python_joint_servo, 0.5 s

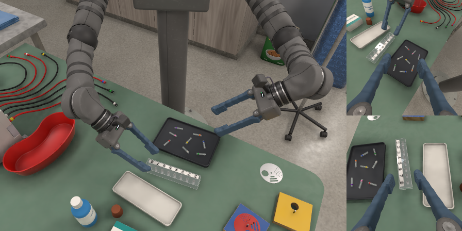R joints 61 9 -40 48 -129 85 -81, 733 -7 909, 19 68 -71, 97 -26 0, 47. L joints 53 33 -28 71 -120 110 -99, 643 191 999, 7 -80 -60, -100 -9 0, 64. Camera 1121 103 1577, -64 -6 -77, -9 100 0
right.servo_j([1.066, 0.165, -0.699, 0.844, -2.247, 1.482, -1.419])
right.gripper.move(0.047)
left.servo_j([0.927, 0.582, -0.483, 1.231, -2.092, 1.913, -1.728])
left.gripper.move(0.064)

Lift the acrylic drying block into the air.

right.servo_j([1.047, 0.141, -0.697, 0.791, -2.236, 1.434, -1.445])
